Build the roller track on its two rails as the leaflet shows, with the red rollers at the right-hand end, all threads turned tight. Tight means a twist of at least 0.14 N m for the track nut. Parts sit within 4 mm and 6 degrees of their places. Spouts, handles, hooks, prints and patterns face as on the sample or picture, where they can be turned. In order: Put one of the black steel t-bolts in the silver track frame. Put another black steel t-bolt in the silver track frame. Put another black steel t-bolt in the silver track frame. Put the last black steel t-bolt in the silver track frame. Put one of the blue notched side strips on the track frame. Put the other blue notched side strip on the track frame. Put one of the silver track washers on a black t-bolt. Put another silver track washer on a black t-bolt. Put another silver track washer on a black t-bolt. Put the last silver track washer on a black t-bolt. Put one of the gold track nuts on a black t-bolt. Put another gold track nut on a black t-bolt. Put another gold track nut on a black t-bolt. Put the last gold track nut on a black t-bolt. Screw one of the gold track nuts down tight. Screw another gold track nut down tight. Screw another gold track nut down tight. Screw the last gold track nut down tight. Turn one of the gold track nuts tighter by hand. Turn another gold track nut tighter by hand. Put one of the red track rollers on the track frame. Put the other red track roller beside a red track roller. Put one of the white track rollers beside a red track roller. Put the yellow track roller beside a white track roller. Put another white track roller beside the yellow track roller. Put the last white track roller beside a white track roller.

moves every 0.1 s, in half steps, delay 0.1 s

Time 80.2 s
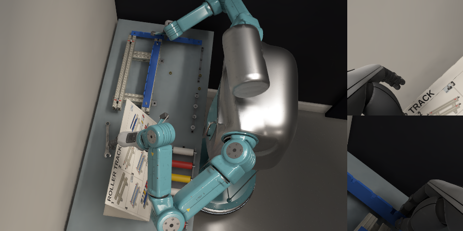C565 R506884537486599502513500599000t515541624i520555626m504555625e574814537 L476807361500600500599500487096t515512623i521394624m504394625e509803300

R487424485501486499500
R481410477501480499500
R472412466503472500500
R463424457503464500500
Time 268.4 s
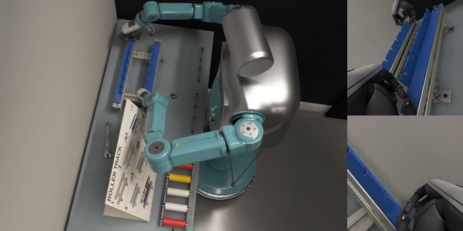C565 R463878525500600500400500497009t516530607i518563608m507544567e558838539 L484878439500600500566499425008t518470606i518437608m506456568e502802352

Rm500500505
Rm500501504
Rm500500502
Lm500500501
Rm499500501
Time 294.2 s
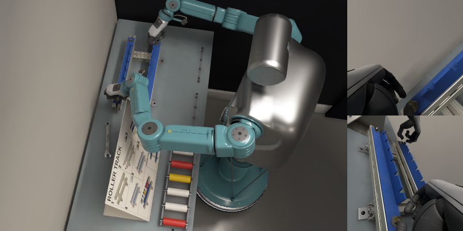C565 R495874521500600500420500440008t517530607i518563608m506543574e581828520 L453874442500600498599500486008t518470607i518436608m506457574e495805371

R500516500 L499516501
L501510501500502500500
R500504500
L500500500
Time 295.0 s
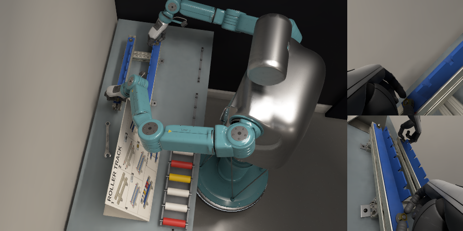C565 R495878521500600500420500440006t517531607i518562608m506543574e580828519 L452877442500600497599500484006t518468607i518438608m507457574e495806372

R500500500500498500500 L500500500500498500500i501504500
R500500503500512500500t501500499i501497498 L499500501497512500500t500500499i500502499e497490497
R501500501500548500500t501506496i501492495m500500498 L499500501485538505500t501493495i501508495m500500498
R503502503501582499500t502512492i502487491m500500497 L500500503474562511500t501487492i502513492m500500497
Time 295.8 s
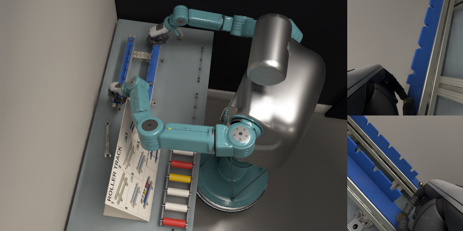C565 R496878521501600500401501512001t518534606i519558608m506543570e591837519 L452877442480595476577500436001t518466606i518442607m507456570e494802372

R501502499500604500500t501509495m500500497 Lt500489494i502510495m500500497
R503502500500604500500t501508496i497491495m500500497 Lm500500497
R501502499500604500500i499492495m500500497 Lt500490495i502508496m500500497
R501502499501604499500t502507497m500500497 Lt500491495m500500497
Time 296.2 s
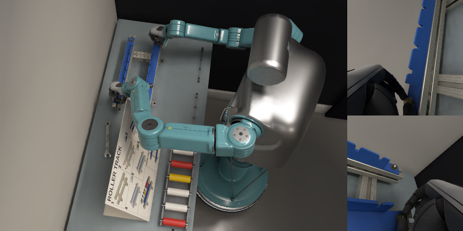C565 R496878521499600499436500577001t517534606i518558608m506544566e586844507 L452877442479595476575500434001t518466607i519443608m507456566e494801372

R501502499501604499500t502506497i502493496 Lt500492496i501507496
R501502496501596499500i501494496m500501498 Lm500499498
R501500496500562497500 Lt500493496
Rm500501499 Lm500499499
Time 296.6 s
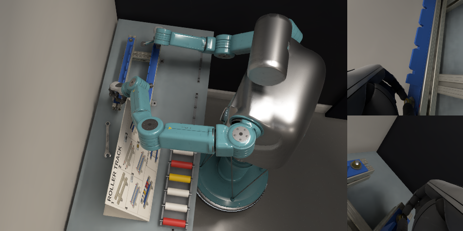C565 R496878521499600500501500600002t518534606i519558608m506544563e571840493 L451877442479595476575500434002t518466607i518443608m507456563e494801372

Li501506497
hold
hold
R500500500500504500500t500505498i501495498 L500500500499504501500t500494497i501504498
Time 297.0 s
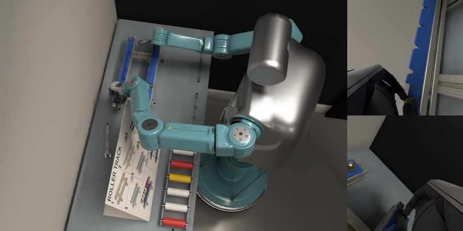C565 R496878521500600500505500600002t518534606i518558608m506545563e568838491 L451877442479595476575500434002t518466606i518443608m507455563e494801372

R500500500500506500500t500502499i500498499 L500500500497506503500t500498499i500502499
R500500500500500500500t500499500i500501500 L500500500500500500500t500501500i500499500
R500502500500484500500t500498500 L500500500507486496500t500502500
R499502501500446500500t500497500i500502500e545526534 L500502497522456485500t500503501i500498500
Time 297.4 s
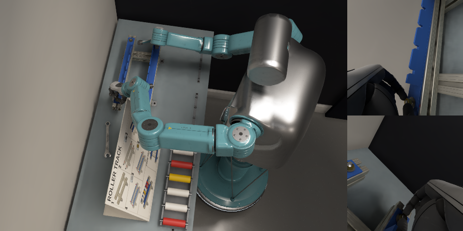C565 R496878521500600500505500600003t518533606i518559608m506545563e568838491 L451877442478595476575500434003t518467607i518442608m507455563e494801372

R497500503500408500500t500497500i499503500 L500502497535428478500t500503500i500497500
R499500504500388500500t500497500i499503500e585522579 L500500497538412483500t500503500i499496500
R499500501500384500500 L501500499532406492500i499496500m500501502
R499500501500382500500i500502499m500500502 L501502499521402498500t500500499m500501506e516518553
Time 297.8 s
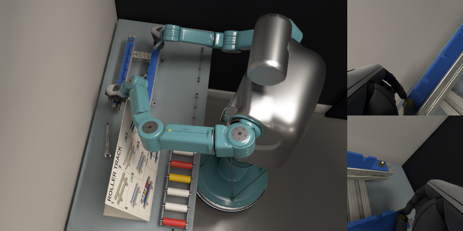C565 R496878522500600500443500582009t518530606i518562608m506545563e580843502 L452877442498600494598500482009t518471607i518438608m507455563e495805372

R497502500499384501500t500501500m500499505 L503502500508406500500t500499500
R497500500497386500500m500498507 L503498500501440501500m500500506
R497498500497388500500m500499507 L503500500499476501500m500500506
R497496500499392501500m500500506
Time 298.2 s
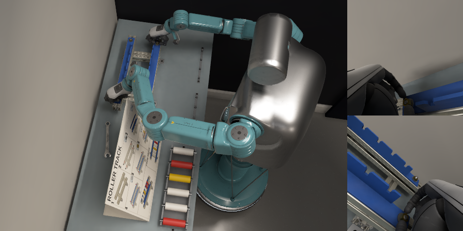C565 R496878521501600501401501512008t518530606i518563607m506543569e591839516 L453877442500600500594500535008t518470607i518436608m507456570e499808383

R496498502499396501500
R496498502497426503500
R499496499497466503500m500500501
R500498500m500500501 Lm500500501
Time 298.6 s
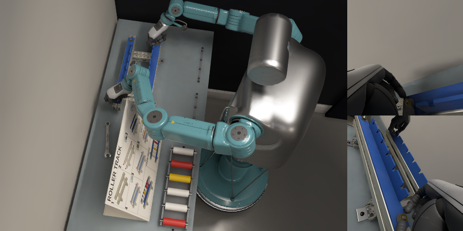C565 R495878521500600500412499452008t518530606i518563607m506543573e585830521 L453877442500600500593500536008t518470607i518436608m507456573e499808384

hold
Rt499501500i500499500 Lt499499500i500501500
R500502500501496499500t499505500i500495500 L500500500500496500500t500495500i501505500
R501502499501490499500 L500500500501488499500t500495500
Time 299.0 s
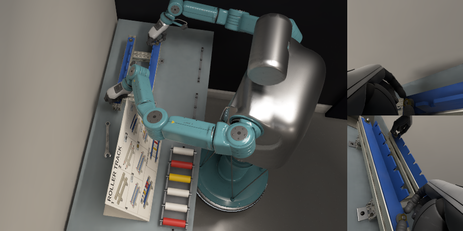C565 R495878521499600500413499450007t518531606i518563608m506543574e584830521 L453877442500600500593500536008t518469607i518437608m507456574e499808384

R500500500500494500500t500504500i500495500 Li501505500
R500500500500504500500t501500500i500498500 L500502500500504500500t500500499i500501500
R500500500500538500500t501504497i501494496m500500499e522534488 L499500499497536500500t500497497i500505497m500500499
R501502501500580500500t502511493i503488492m500500497e539560470 L497500500497574500500t501491494i502510493m500500497
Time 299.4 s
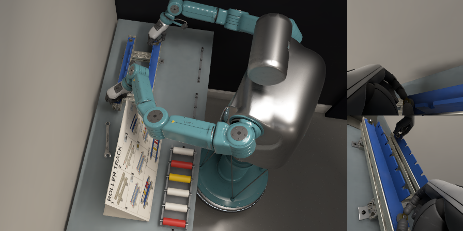C565 R495878521500600500413500451002t518534606i518559608m506543574e583829521 L453877442500600500593500536002t518466606i518441608m507456574e499809385

R503502503500606500500t502514492i503487492 L497500500492596500500t502486493i503513492
R504500501500616500500t501512493i502488493m500500497 L499500501480602501500t501487493i502511493m500500497e483474448
R503500500500618500500t501513493i501487493m500500497 L497498503466598510500t501486493i502513494m500500497
R501500501500618500500t501512494m500500497 L499498504458594521500t501487493i503512494m500500497
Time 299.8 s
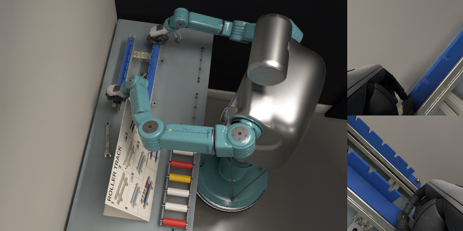C565 R496878521501600500401501514001t518535606i519559607m506543571e590840514 L452877442498600492597500477002t518466606i518442607m507456571e495805373

R503500500501618499500i500488494m500500497 L500500503467570521500t501488494m500500497
R501500499501620499500t501511495i498489494m500500497e436494446 L501502501483532509500t502489494i495509495m500500497
R501500499503620500500t501510495i497490494m500500497 L500502500496508502500t503490495i493507496m500500497e499492501
R501500499503618500500t501509495i498491495m500500497 Lt503491495m500500497
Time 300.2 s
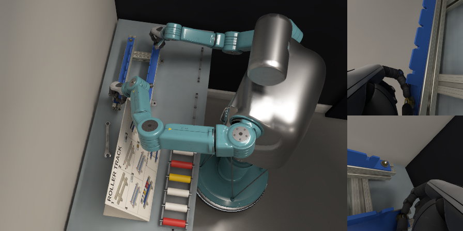C565 R496878521500600499457501590001t518535606i521558608m506543566e581844501 L452877442479595475575500434001t517466606i524443608m507456567e494802371

R503500497501588499500i500492495 Lt503492496i498508495m500500497
R501500499501540499500t501508496i502492496m500501498 Lt502493497i500507496m500499498
Ri502493496 Lt502494497i500506496m500499498
R500500500501500499500t501507496m500501499
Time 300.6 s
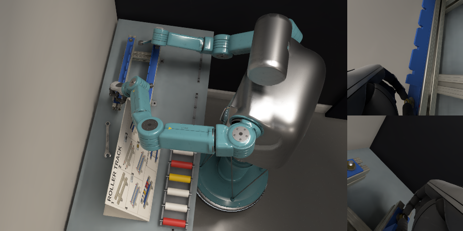C565 R497878521500600500506500600002t518534606i519558608m506544564e568838491 L452877442479595476575500434002t518466606i519442608m507456564e494801372

Ri501493496m500501499 Li501506497
Li501506497
hold
Rt500507497
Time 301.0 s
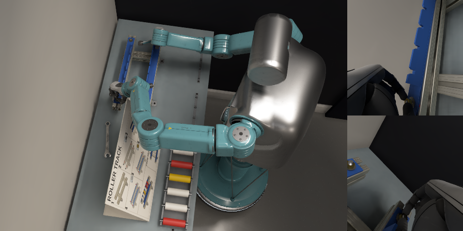C565 R497878521500600500506500600002t518534606i519558608m506545562e568838491 L452877442479595476575500434002t519466606i519442608m507455563e494801372

R500500500500502500500t500503499i500497499 L497502500499502501500t501497499i501503499
R499500501500506500500t500499500i501500500 L499502501497506503500t500501500i501500500
R499500501500502500500i500501500 L500502500499504501500i500499500
R500500500500494500500t500498500i500502500 L499502499503494497500t500502500i500498500
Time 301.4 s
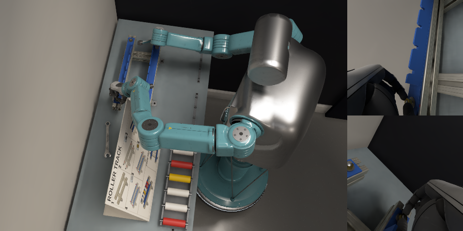C565 R496878521500600500508500600003t518533606i519558608m506545562e568837491 L451877442477594475573500432003t519467606i519442608m507455563e494801372

R500502500500462500500t500497501i499503500e533520526 L499502499515468490500t500503501i499497500
R497502503499422501500t500496501i500503500 L499500499532438480500t500504500i500496500
R499502504499394499500t500498500i500503500m500499502 L501500499539416479500
R499500501500386500500t500500499i500502500m500499506 L503502497536408487500e508522515
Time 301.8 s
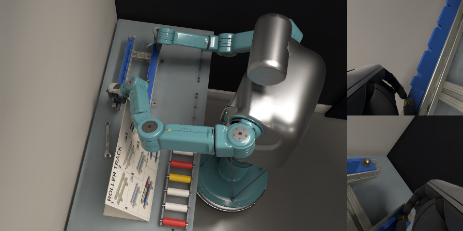C565 R496878521500600500470500595009t518530607i519561608m506545562e574841496 L452877442493599486591501458008t519470606i519438608m507455563e495803371

R497500500500384500500i499502500 L501502499525402496500t499499500i499499500m500501505
R497500500499384501500m500500506 L501500501511400500500i499499500m500501506
R499498501499384501500t499500500m500500506 L503500500503424500500m500500506
R499498501497388500500 L503500500500464500500m499500506
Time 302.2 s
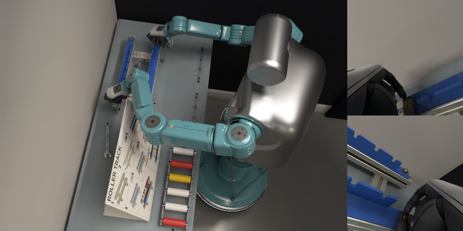C565 R496878521501600501409500540009t518530606i518564608m506544570e588843510 L453877442501600500596499527008t518470606i518437608m507456567e497808379

R497498500497392500500m500500503 Lm499500506
R496498499499394501500m500500502 L500500500
R496498499497410503500e460452520 Lm500500502
R497496500497450503500
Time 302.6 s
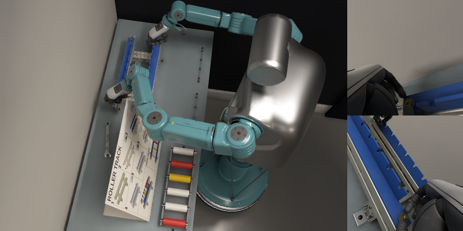C565 R495878521501600501407501464009t517530606i518564608m506544574e588834520 L453877442501600500594499535008t518470606i518436608m506456574e499809384

hold
R500500500500498500500
hold
hold
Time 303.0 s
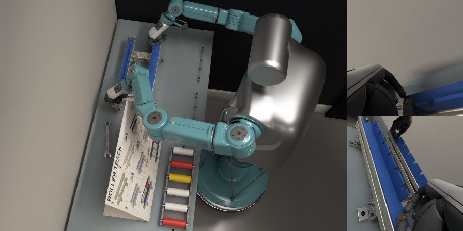C565 R495878521500600500413500452009t517530606i518564608m506544574e584830521 L453877442501600500594500535008t518470606i518436608m506456574e499809384

hold
R500500500500494500500t500502500i500498500 L500500500500494500500t500499500i500502500
R500500500500490500500t500505500i500495500 L500500500501490501500t500495500i501505500
R500500500500496500500i500495500 L500500500500500500500
R500500500501512499500i500495500 L499500499499518501500i501505500e491490483
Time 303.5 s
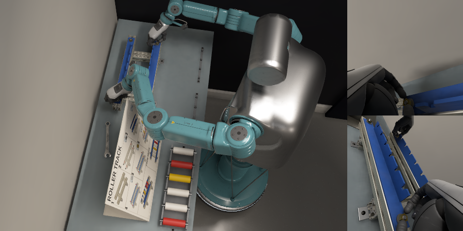C565 R495878521500600500414500448006t517532606i518562608m506544574e583829521 L453877442500600500592500538006t518468606i518438608m506456574e499809385

R501500499501550499500t500498500i500499499e526542481 L497500500499550501500t500501500i500501499
R503502500500590500500t501503497i501494496m500500498e540564463 L497500500497580500500t500497497i500506496m500500499
R503502503500610500500t502510494i503489493m500500497 L499500499486594501500t501490494i502511493m500500497
R503500503500616500500t502515492i503487492m500500497 L499500501475596504500t502486492i503513492
